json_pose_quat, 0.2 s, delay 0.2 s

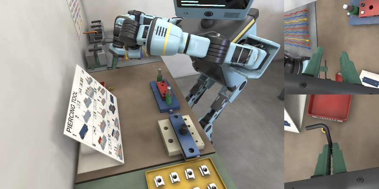R 591 -267 140, 40 3 -92, 3 -100 -2, 6. L 523 -61 287, -42 -50 -76, 48 59 -65, 33. Camera 885 596 681, -36 -66 -66, -85 53 -7
{"right": {"position": [0.591, -0.267, 0.140], "rotation": [0.014, -0.979, -0.014, -0.205], "gripper": 0.006}, "left": {"position": [0.523, -0.061, 0.287], "rotation": [0.121, -0.318, -0.883, 0.325], "gripper": 0.033}}

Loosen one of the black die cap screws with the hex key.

{"right": {"position": [0.541, -0.190, 0.178], "rotation": [0.076, -0.929, -0.199, -0.301], "gripper": 0.000}, "left": {"position": [0.523, -0.061, 0.286]}}
